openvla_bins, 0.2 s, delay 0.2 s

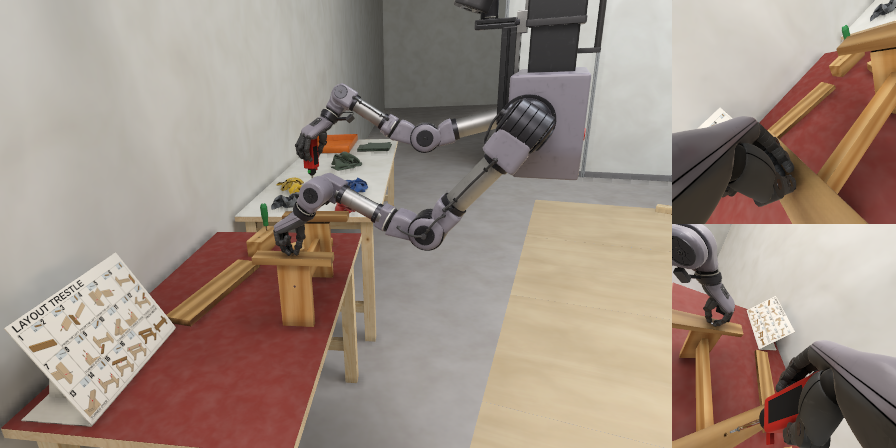R -79 -229 1623, -9 91 41, -85 15 -51, 31, tips -7 19 121, 22 61 123, 5 70 124, -13 77 122, -32 65 109. L -128 79 1398, 6 94 35, 88 11 -45, 4, tips 15 -38 124, 21 -57 125, 5 -57 125, -11 -40 66, -27 -38 59. Base. Camera 801, -6 -94 -34

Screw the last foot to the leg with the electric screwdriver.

128 128 128 128 128 128 43 128 128 128 128 128 128 128 128 128 128 128 128 128 128 128 128 128 128 128 128 128 16 128 128 128 128 128 128 128 128 128 128 128 128 128 128 128 128 128 128
